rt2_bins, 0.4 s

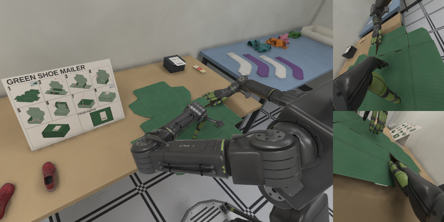R 537 -282 747, 7 21 -97, 34 91 22, 31, tips 55 104 74, 27 144 94, 4 155 99, -17 145 98, -39 123 85. L 404 -7 816, 1 -2 -100, -47 88 -2, 96, tips 15 12 123, 21 -102 125, 4 -106 125, -13 -107 122, -28 -104 102. Base. Camera -10 579 1516, 57 -49 -66, -57 -81 12

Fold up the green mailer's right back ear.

0 128 128 128 128 128 128 175 128 128 128 128 127 129 128 126 130 128 128 128 128 128 128 131 129 111 134 132 128 0 128 128 128 128 128 128 128 128 128 128 128 128 128 128 128 128 128 128
